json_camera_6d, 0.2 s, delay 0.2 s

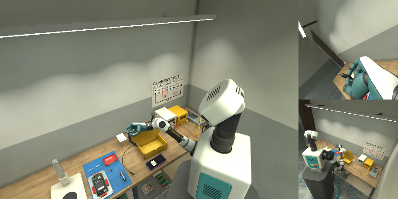R -135 223 937, -56 54 -62, -83 -32 47, 0, tips 18 35 106, 19 55 108, 6 45 62, -10 43 56, -22 42 51. Base. Camera 999, -4 -87 -50
{"arm": {"position": [-0.135, 0.223, 0.937], "rotation": [-0.057, -0.778, -0.626, -0.826, -0.316, 0.467], "gripper": 0.000, "thumb": [0.018, 0.035, 0.106], "index": [0.019, 0.055, 0.108], "middle": [0.006, 0.045, 0.062], "ring": [-0.010, 0.043, 0.056], "little": [-0.022, 0.042, 0.051]}, "base": [0.000, 0.000, 0.000]}

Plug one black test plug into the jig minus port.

{"arm": {"position": [-0.148, 0.146, 0.891], "rotation": [0.067, -0.912, -0.404, -0.786, -0.298, 0.541], "gripper": 0.000, "thumb": [0.018, 0.043, 0.101], "index": [0.021, 0.048, 0.103], "middle": [0.006, 0.044, 0.063], "ring": [-0.010, 0.042, 0.056], "little": [-0.021, 0.041, 0.051]}, "base": [0.000, 0.000, 0.000]}
